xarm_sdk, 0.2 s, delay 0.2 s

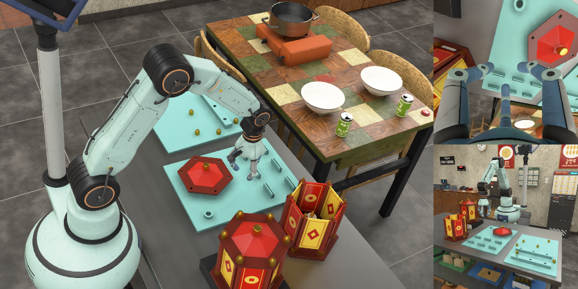R 482 -6 1009, 2 1 -100, 20 98 2, 48, tips 0 -32 146, 28 16 146, -28 16 146. Base. Camera -200 -917 2186, 38 62 -69, 89 -45 8
arm.set_servo_cartesian([481.6, -6.0, 1009.4, 179.1, 0.8, 168.3])
arm.set_gripper_position(285)
arm.move_thumb(0.0, -31.8, 146.4)
arm.move_index(27.5, 15.9, 146.2)
arm.move_middle(-27.7, 15.7, 146.3)
base.move(0.0, 0.0, 0.0)

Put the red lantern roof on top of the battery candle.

arm.set_servo_cartesian([445.5, 82.9, 969.4, 179.3, 0.5, 175.2])
arm.move_thumb(0.0, -31.9, 146.3)
arm.move_index(27.7, 15.9, 146.1)
arm.move_middle(-27.6, 15.9, 146.1)
base.move(0.0, -0.1, 0.0)
